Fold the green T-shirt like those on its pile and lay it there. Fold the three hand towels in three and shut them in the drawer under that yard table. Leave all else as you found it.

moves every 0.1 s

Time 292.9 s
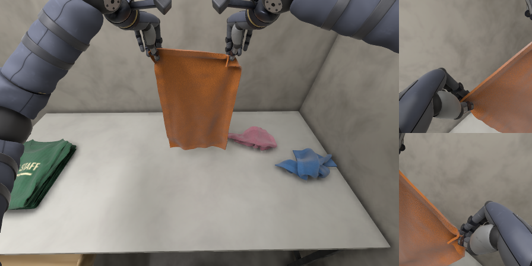C545 R523548381494597525477474594000t513536625i521552626m504552626r488547621l472549609e598522301 L469548380505597525481526405000t515460625i521448626m505449626r487453622l472451609e407554308 E500545

hold
hold
hold
hold
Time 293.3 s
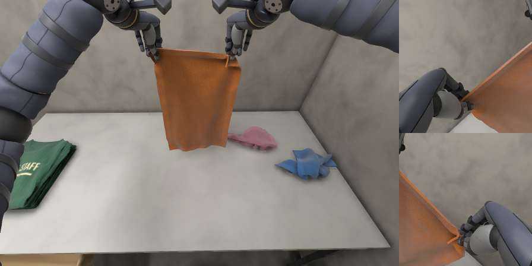C545 R523548381494597525477474594000t513536625i521552626m504552626r488547621l472549609e598522301 L469548380505597525481526405000t515460625i521448626m505449626r487453622l472451609e407554308 E500545

hold
hold
hold
hold
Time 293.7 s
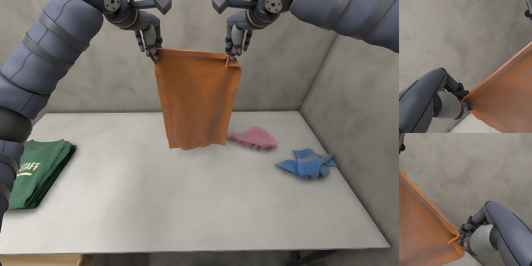C545 R523548381494597525477474594000t513536625i521552626m504552626r488547621l472549609e598522301 L469548380505597525481526405000t515460625i521448626m505449626r487453622l472451609e407554308 E500545

hold
hold
hold
hold
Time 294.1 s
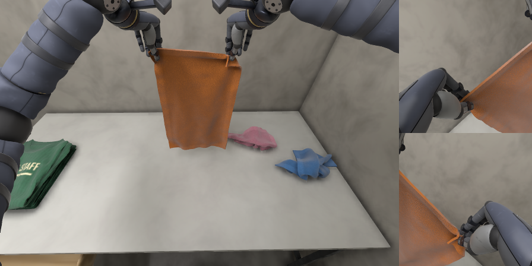C545 R523548381494597525477474594000t513536625i521552626m504552626r488547621l472549609e598522301 L469548380505597525481526405000t515460625i521448626m505449626r487453622l472451609e407554308 E500545

hold
hold
hold
hold
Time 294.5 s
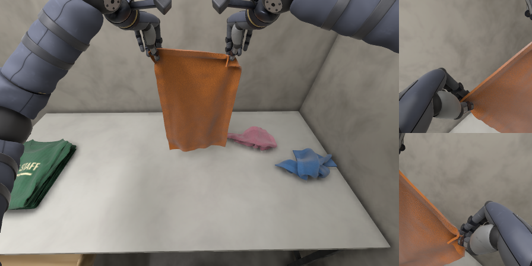C545 R523548381494597525477474594000t513536625i521552626m504552626r488547621l472549609e598522301 L469548380505597525481526405000t515460625i521448626m505449626r487453622l472451609e407554308 E500545

hold
hold
hold
hold
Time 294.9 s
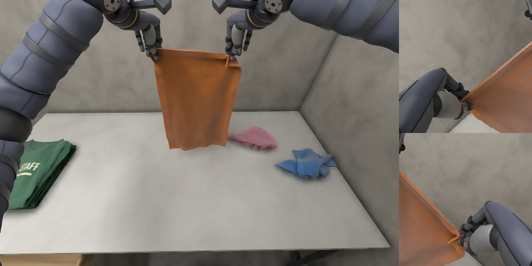C545 R523548381494597525477474594000t513536625i521552626m504552626r488547621l472549609e598522301 L469548380505597525481526405000t515460625i521448626m505449626r487453622l472451609e407554308 E500545

hold
hold
hold
hold
